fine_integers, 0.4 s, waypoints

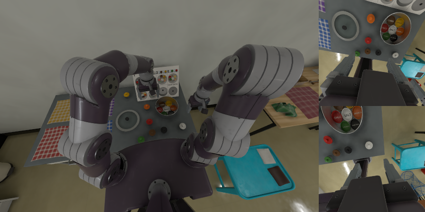R 297 -281 1108, 0 0 -100, 0 -100 0, 67. L 414 -20 1156, 0 0 -100, 0 -100 0, 94. Base. Head -10 58. Camera 10 -13 1678, 52 -9 -85, -17 -99 0
29741,-28055,110847,-31372,1,65,6658,41374,-2024,115598,-31407,3,13,9400,0,0,0,-1734,10124

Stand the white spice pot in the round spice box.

29779,-27248,102361,-31463,1,-41,5058,41376,-2028,115586,-31409,7,11,9400,-1,2,0,-1734,10120
